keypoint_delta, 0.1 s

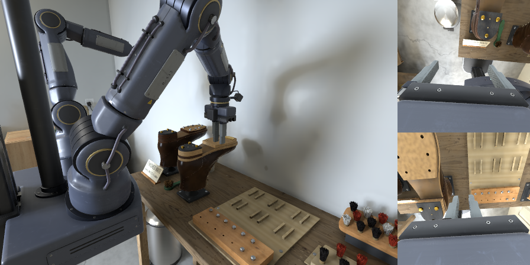R 72 223 713, 0 100 0, 63 0 -78, 21. L -270 133 977, 0 100 0, 63 0 -78, 110. Base. Camera 473, 0 27 96, 100 0 0

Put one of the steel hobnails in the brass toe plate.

R485511455500499500499499500 L500500500 B500500500
